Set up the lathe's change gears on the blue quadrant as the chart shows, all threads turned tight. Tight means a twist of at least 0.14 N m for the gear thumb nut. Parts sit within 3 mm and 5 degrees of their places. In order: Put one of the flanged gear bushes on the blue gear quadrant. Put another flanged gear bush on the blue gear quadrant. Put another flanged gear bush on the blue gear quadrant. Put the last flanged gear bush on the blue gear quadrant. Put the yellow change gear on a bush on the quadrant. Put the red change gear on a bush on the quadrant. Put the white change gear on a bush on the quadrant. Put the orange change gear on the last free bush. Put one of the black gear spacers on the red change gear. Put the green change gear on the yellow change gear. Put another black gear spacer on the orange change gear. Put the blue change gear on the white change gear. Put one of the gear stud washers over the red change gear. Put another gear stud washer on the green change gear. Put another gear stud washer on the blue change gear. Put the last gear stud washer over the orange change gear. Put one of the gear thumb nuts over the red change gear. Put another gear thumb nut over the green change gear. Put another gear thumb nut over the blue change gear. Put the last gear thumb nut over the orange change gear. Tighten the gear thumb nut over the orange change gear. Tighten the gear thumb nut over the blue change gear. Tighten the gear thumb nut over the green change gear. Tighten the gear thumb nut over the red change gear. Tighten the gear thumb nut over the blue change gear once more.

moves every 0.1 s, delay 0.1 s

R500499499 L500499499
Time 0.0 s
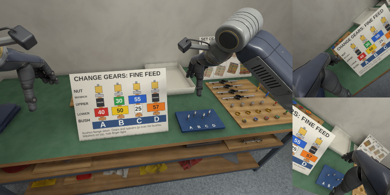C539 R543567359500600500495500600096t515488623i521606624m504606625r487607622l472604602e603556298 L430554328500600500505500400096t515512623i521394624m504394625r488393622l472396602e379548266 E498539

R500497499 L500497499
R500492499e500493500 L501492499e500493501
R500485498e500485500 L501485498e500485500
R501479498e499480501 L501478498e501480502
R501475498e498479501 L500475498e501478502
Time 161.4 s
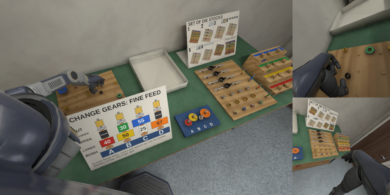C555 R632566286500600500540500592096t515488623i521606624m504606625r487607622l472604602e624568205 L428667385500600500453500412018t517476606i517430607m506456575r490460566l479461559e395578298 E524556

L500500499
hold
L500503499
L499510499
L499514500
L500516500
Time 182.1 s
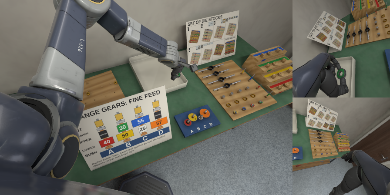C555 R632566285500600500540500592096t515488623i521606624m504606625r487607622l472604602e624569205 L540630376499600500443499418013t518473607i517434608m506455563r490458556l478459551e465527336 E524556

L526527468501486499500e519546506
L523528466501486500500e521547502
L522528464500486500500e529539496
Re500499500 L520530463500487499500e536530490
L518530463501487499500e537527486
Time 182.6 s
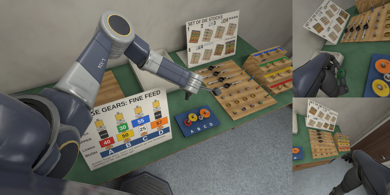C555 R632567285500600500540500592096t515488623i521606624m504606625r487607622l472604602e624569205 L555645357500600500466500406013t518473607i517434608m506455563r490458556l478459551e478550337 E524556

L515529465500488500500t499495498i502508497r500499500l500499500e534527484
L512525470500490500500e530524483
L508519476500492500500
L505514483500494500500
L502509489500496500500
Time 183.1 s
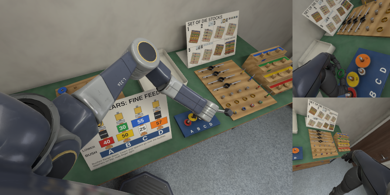C555 R632566286500600500540500592096t515488623i521606624m504606625r487607622l472604602e624568205 L562659342500600500485500401013t517473607i518435608m506455563r490457556l478458551e494562330 E524556

hold
hold
L499499500
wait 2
L499501499
L500503500
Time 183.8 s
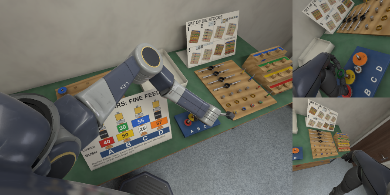C555 R632566286500600500540500592096t515488623i521606624m504606625r487607622l472604602e624568205 L563661340500600500487500401013t517473607i518435608m506455563r490457556l478458551e497565328 E524556

L499505500
L499506499
L499507500
L499508500
L498509499
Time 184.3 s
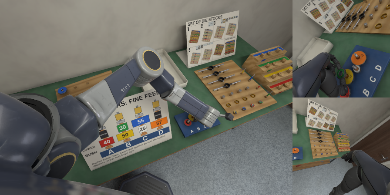C555 R632566286500600500540500592096t515488623i521606624m504606625r487607622l472604602e624568205 L563664340500600500487500401013t517473607i518435608m506455563r490457556l478458551e497567327 E524556

L498509499
L499508500e504504496
L499507499e504504496
L499505499e500507498
L498505499e497510499
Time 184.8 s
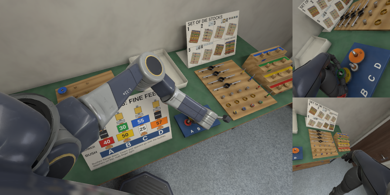C555 R632566286500600500540500592096t515488623i521606624m504606625r487607622l472604602e624568205 L563669340500600500487500401013t517473607i518435608m506455563r490457556l478458551e498570325 E524556

L498505500e497510499
L499503500e499508498
hold
hold
hold
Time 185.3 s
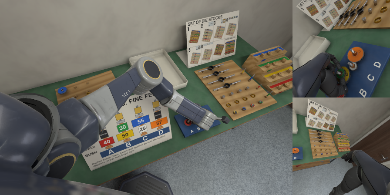C555 R632566286500600500540500592096t515488623i521606624m504606625r487607622l472604602e624568205 L563671340500600500487500401013t516473607i518435608m506455563r490457556l478458551e497574325 E524556

hold
hold
L498499499
Lt502496498
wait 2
Lt500497499i500505498
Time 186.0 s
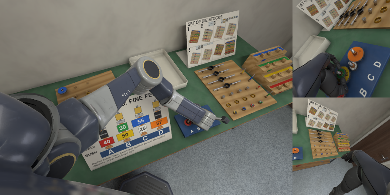C555 R632566286500600500540500592096t515488623i521606624m504606625r487607622l472604602e624568205 L563671340500600500487500401013t518473607i518435608m506455563r490457556l478458551e497574325 E524556

Lt499500500i500501500
L499499500t499501500i500499500
Lt499503500i500498500
Lt499504499i500497499
Lt500505500i500494500m500500502r500501501l500501501
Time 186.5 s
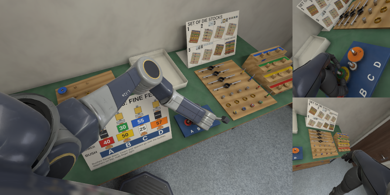C555 R632566286500600500540500592096t515488623i521606624m504606625r487607622l472604602e624568205 L563671340500600500487500401017t517476607i518432609m506455563r490457556l478458551e497574325 E524556

Lt500502500i499496500m500501506r500500503l500500503
Lm500502507r500501504l500501504
L499497499i499500499m500501507l501502506
L498490499m500500505r500503504l501502504
L498482501m500499503r500502504l500500502
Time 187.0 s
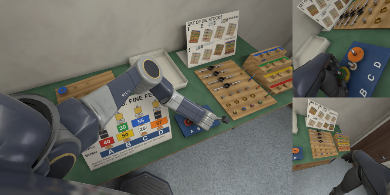C555 R632566286500600500540500592096t515488623i521606624m504606625r487607622l472604602e624568205 L563670340500600500487500401021t517479607i517428608m506457572r490458561l478460557e497574325 E524556

L497472503500499500500r500501505l500500502
L494464509500496500500r500500502e492478511
L489460520500492500500m500500501r500500502e490475512
L484461529500488500500l501501501e486477512
L480464533500486500500e484481511
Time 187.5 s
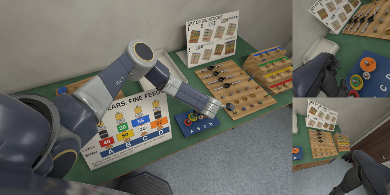C555 R632566286500600500540500592096t515488623i521606624m504606625r487607622l472604602e624568205 L560653347500600501496501400021t517478607i517428607m506457574r490460566l478460559e492564331 E524556

L477467535500485500500e483482510
L474469535500485500500
L471472533500484500500
L467475531500484500500
L464479530500484500500e480489507
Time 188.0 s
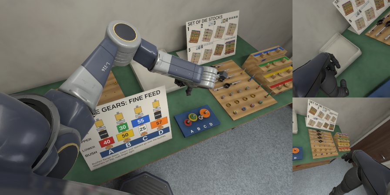C555 R632566286500600500540500592096t515488623i521606624m504606625r487607622l472604602e624568205 L547636365500600500525500403021t517478607i517428607m506457574r490460566l479461560e482554336 E524556

L461482528500483500500e479489505
L458486524500483500500e477491505
L455490520500483500500e476495505
L452494516500483500500e474495504
L449499511500483500500e471497503
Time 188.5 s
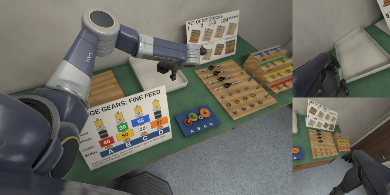C555 R632566285500600500540500592096t515488623i521606624m504606625r487607622l472604602e624568205 L525628379501600500554500416021t517478607i517428607m506457574r490460566l479461560e469549339 E524556

L448502507500484501500e470500502
L448505503500484500500e470500501
L447508500500485500500
L447510496500485500500
L448511494499485500500e468503496
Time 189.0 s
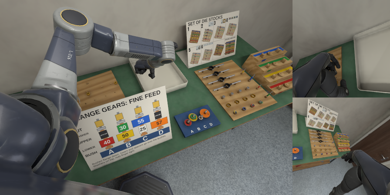C555 R632566285500600500540500592096t515488623i521606624m504606625r487607622l472604602e624568205 L497631381501600500576500435021t517478607i517428607m506457574r490460566l479461560e451548340 E524556

L448513492499485501500e471502495
L449514490500486501500e469504493
L449514488500486500500e469507492
L450515486500486500500e469506490
L450515485500486500500e471505489
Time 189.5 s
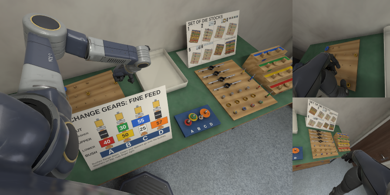C555 R632566285500600500540500592096t515488623i521606624m504606625r487607622l472604602e624569205 L469639376501600500591500459021t517478607i517428607m506457574r490460566l479461560e433550337 E524556

L450516484500486500500e472506488
L451516484500486500500e472505486
L452516483500486500500
L451516483500486501500
L452516482499486500500e469517477
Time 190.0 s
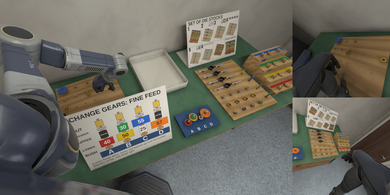C555 R632566286500600500540500592096t515488623i521606624m504606625r487607622l472604602e624568205 L442647368500600500599500484021t517478607i517428607m506457574r490460566l479461560e417553329 E524556

L452516481499486500500e470518475
L452515481500485500500e472520472
L452515481501486501500e475519471
L453515480500486501500
L453515481500485500500e481518471
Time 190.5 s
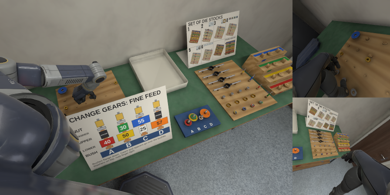C555 R632566286500600500540500592096t515488623i521606624m504606625r487607622l472604602e624569205 L416657358500600500599500511021t517478607i517428607m506457574r490460566l479461560e401563315 E524556

L453515481500484500500e483517471
L453514480500485500500
L456513481500486500500
L463511483500488500500
L471508487500490501500
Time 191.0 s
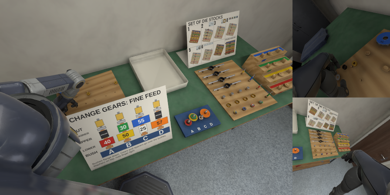C555 R632566286500600500540500592096t515488623i521606624m504606625r487607622l472604602e625568205 L392665348501600500592499539021t517478607i517428607m506457574r490460566l479461560e393569300 E524556

L479505491500493501500
L487503494500495500500
L494501497
hold
hold
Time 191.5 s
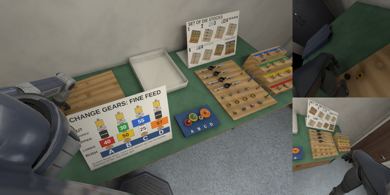C555 R632566286500600500540500592096t515488623i521606624m504606625r487607622l472604602e625568205 L384667344501600500588500548021t517478607i517428607m506457574r490460566l479461560e391571296 E524556

hold
hold
hold
L501500499
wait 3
L500506498t500499499i500501500
L500512497t500496499i500503499m500500498r500499499l500500498e504506505
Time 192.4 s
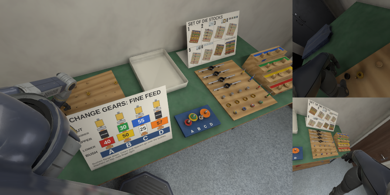C555 R632566286500600500540500592096t515488623i521606624m504606625r487607622l472604602e624568205 L384667344500600500588500547021t517478607i517428607m506457574r490460566l479461560e391572296 E524556

L500515498500500501500t500499500i500501500m500500499l500500499
L500515499t500497499i500503499m500500499r500500499l500500499
L500514499t500501500i500501500m500500501r500500501l500500501
L500511499t500498500i500503500m500500499r500500499l500500499
L500507498t500500501i500500501m500500501r500500501l500500501
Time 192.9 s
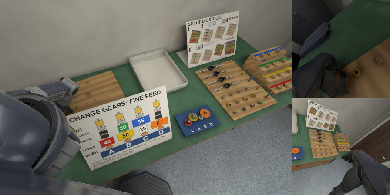C555 R632566286500600500540500592096t515488623i521606624m504606625r487607622l472604602e624568205 L384676344500600500588501547017t517476606i517431607m506457574r490460566l479461559e394576298 E524556

L500505498i500499501
hold
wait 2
Lt501495500i500505500
hold
Li501505500
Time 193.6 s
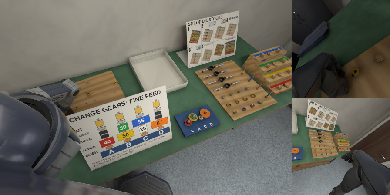C555 R632566286500600500540500592096t515488623i521606624m504606625r487607622l472604602e624568205 L384677344500600500588501547015t517474607i517432608m506457574r490460566l479461560e395578298 E524556

Li501505500
Lt500499500i500505500
Li500501500
Lt500500499i500501499m500500499r500500499l500500499
Lt501497498i501504498m500500497r500500497l500500498
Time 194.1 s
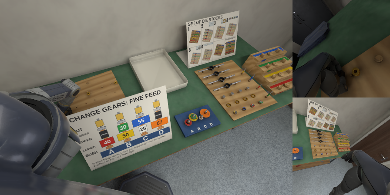C555 R632566286500600500540500592096t515488623i521606624m504606625r487607622l472604602e624568205 L384677344500600500588501548009t517471607i518438608m506457574r490460566l479461560e395578298 E524556

Lt500495497i501506497l501500497
Lt500496498m500500497r500500497
L500496499t500494498i501507497m500500497r500500497l501499497
L500490499m500500497
L500480500m500500497r500500497l500500498
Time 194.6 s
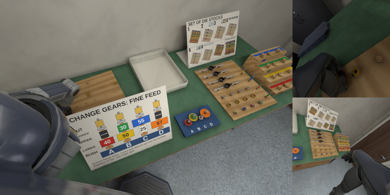C555 R632566286500600500540500592096t515488623i521606624m504606625r487607622l472604602e624568205 L384676344500600500588501547006t518469606i518439608m506456569r491460562l479460556e395578298 E524556

L501470500m500500497l500500498e491479496
L511468503501504500500m500500497r499500497l500500498e493477501
L528472510500510500500
L540477515500514500500m500500497r500499498l500499498
L545480517500515500500
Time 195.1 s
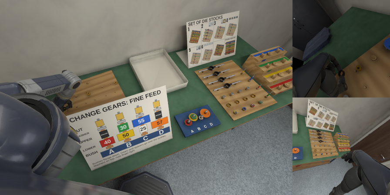C555 R632566286500600500540500592096t515488623i521606624m504606625r487607622l472604602e625568206 L392662347499600500592500538006t518469606i518439608m506456565r490460558l479460553e392568298 E524556

L546483517500515500500e511492522
L545485517500515500500m500499499r499499499l500499499e514492525
L545486517500515499500
L545486517500515499500
L545486517500515500500t500496498r500498499
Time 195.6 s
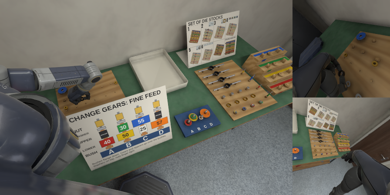C555 R632566286500600500540500592096t515488623i521606624m504606625r487607622l472604602e624568205 L417653357500600500599500511007t518469606i518439608m506455563r490458557l478459551e397564310 E524556

L546486517500515500500e523496526
L547487517500516500500e525495526
L547488517500516500500e525494524
L546488516500515499500e526496522
L546488516500515499500e528496521
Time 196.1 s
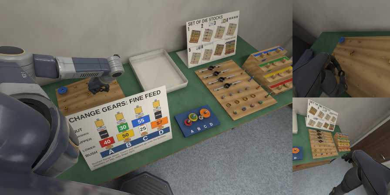C555 R632566286500600500540500592096t515488623i521606624m504606625r487607622l472604602e624568205 L443646367499600500598501481007t518469606i518439608m506455563r490457556l478458551e410562323 E524556

L547489515500515500500e530497520
L547489515500515500500e530497518
L547490515500515500500e533498517
L547490514500515500500e533497515
L548490513501515499500e533497513
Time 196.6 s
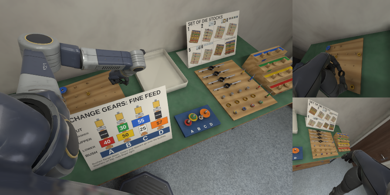C555 R632566286500600500540500592096t515488623i521606624m504606625r487607622l472604602e624568205 L469640376499600499589501454007t518469606i518439608m506455563r490457556l478458551e426560333 E524556

L548491512501515499500e533498511
L548493511500515500500e536498510
L549493510500515500500e536498508
L549494508500515499500e536499506
L549495506501515499500e536499504
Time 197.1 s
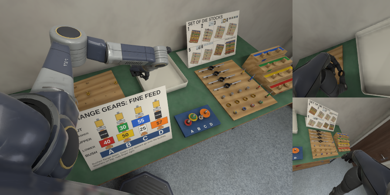C555 R632566285500600500540500592096t515488623i521606624m504606625r487607622l472604602e624568205 L496636382499600500573500431007t518469606i518439608m506455563r490457556l478458551e444558339 E524556

L550497503501515499500
L549499500500515500500
L549502497500516500500
L548504493501516499500e535504497
L547506488501516499500e533503495
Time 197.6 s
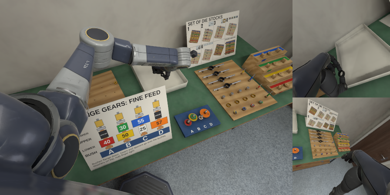C555 R632566285500600500540500592096t515488623i521606624m504606625r487607622l472604602e624568205 L524636383499600500550500413007t518469606i518439608m506455563r490457556l478458551e463560340 E524556

L545508485500516499500e530506493
L543511481500516500500e528510491
L542514477500516500500e529511490
L541515475500516499500e527509490
L538515473500515499500e526509489
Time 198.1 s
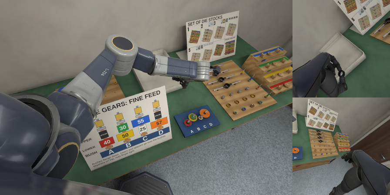C555 R632567285500600500540500592096t515488623i521606624m504606625r487607622l472604602e624569205 L549643374499600500521500402007t518469606i518439608m506455563r490457556l478458551e480564336 E524556

L536516472500515499500e524510488
L536517471501515499500e525511485
L535517470501516499500e524512484
L534517468500516500500e524512482
L530516471500514500500e520512483
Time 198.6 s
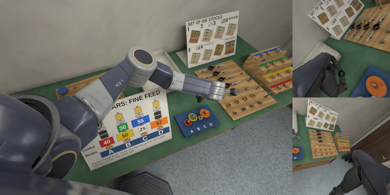C555 R632567285500600500540500592096t515488623i521606624m504606625r487607622l472604602e624568205 L569652358499600500492500400007t518469606i518439608m506455563r490457556l478458551e493569329 E524556

L525514476500512499500e518510485
L519511481500510499500
L513506487500508499500
L507503492
L501501496500502500500
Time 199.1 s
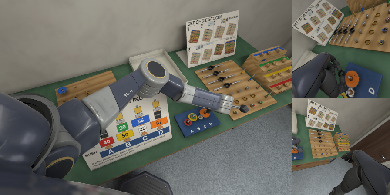C555 R632566286500600500540500592096t515488623i521606624m504606625r487607622l472604602e624568205 L581658348499600500473500404007t518469606i518439608m506455563r490457556l478458551e501573322 E524556

hold
hold
L499499500
hold
hold
hold
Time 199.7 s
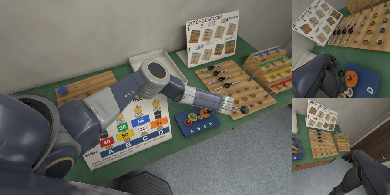C555 R632566286500600500540500592096t515488623i521606624m504606625r487607622l472604602e624568205 L582658347499600500472500404007t518469606i518439608m506455563r490457556l478458551e502573321 E524556

hold
L497499499
hold
hold
L498499500
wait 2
L498504498
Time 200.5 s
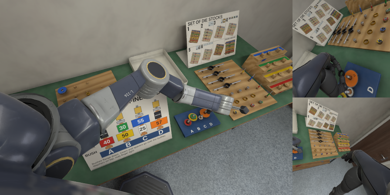C555 R632566286500600500540500592096t515488623i521606624m504606625r487607622l472604602e624568205 L581658347499600500472500404007t518469606i518439608m506455563r490457556l478458551e502573322 E524556

L497509498
L497510498
L498509499
L499509499
L499508499
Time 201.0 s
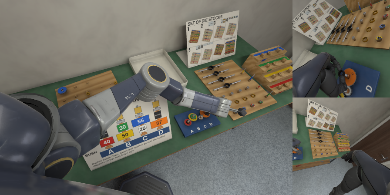C555 R632566286500600500540500592096t515488623i521606624m504606625r487607622l472604602e624568205 L581663347499600500472500404007t518469606i518439608m506455563r490457556l478458551e502576320 E524556

L499508499
L498509499
L498509499
L498507500
L498506500
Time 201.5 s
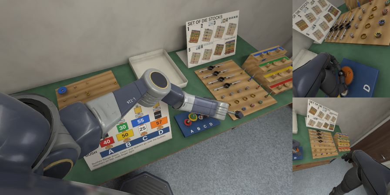C555 R632566286500600500540500592096t515488623i521606624m504606625r487607622l472604602e624568205 L581668347499600500472500404007t518469606i518439608m506455563r490457556l478458551e503579317 E524556

L499506499
L499505499
L498502500
L498501500
hold
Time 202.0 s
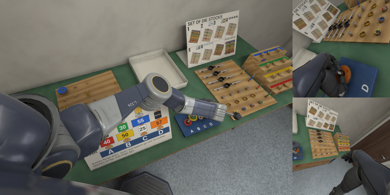C555 R632566286500600500540500592096t515488623i521606624m504606625r487607622l472604602e624568205 L581671347499600500472500404007t518469606i518439608m506455563r490457556l478458551e504581316 E524556

Lt499498499i501506497
hold
Lt499500500i501503499m500500501r500500501
Lt500500499i500501500r500501500
Lt501500500i500499500m500500499r500500499
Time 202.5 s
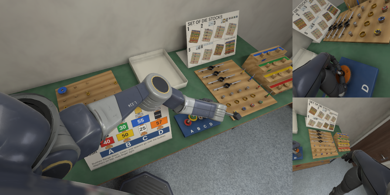C555 R632566286500600500540500592096t515488623i521606624m504606625r487607622l472604602e624568206 L581671347499600500472500404008t517470606i518438608m506455563r490457556l478458551e504582316 E524556

Lt500502500i499498500m500500499r500500499
Lt500504501i500497500
Lt500505500i500496500
Lt500502500
Li499497500
L499498499
L499492499e501493502
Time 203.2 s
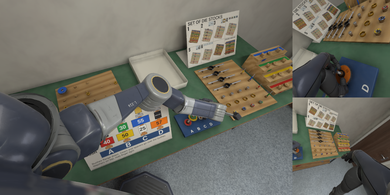C555 R632566286500600500540500592096t515488623i521606624m504606625r487607622l472604602e624568205 L581671347499600500472500404014t518474607i518433608m506455562r490457556l478458551e504582315 E524556

L498484499i500499500m500501503r500501502l500501501
L498474500m500501507r500501504l501502505
L498468499m500502507r500503505l501502505
L499470499i500501500m500500506r500501506l501502504
L499479499m500499505l500500504
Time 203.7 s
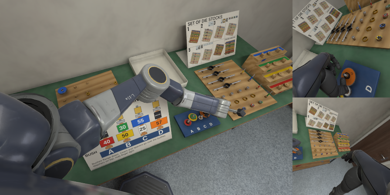C555 R632566286500600500540500592096t515488623i521606624m504606625r487607622l472604602e624568205 L581662347499600500472500404014t517474607i517432608m506457569r490459560l479461555e502575321 E524556

L499489499m500499504r500500504
L498496500l500500502
Ll500500501
Lr500500501
hold
Lt500503504i499496506
Lt500512513i497484515
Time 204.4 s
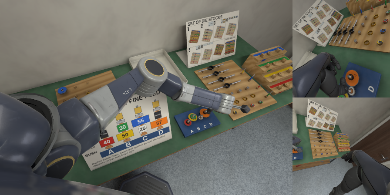C555 R632566286500600500540500592096t515488623i521606624m504606625r487607622l472604602e624568205 L581656347499600500472500404014t517473607i517433608m506456574r490460566l478461559e500573323 E524556

Lt500526517i498471516
Lt500531511i500469507
Lt499524503
Lt498512499
Lt498505499
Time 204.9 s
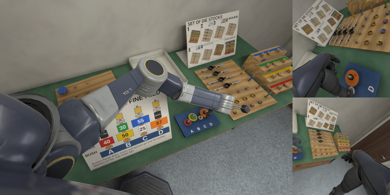C555 R632566286500600500540500592096t515488623i521606624m504606625r487607622l472604602e624568205 L581656347499600500472500404066t517507624i515397624m506456574r490460566l478461559e500573323 E524556

Li500499500
hold
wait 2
L496494502t500497501i500509502e498494503
L492488505t500489501i500512502e496490507
L485482512t500489501i500515501
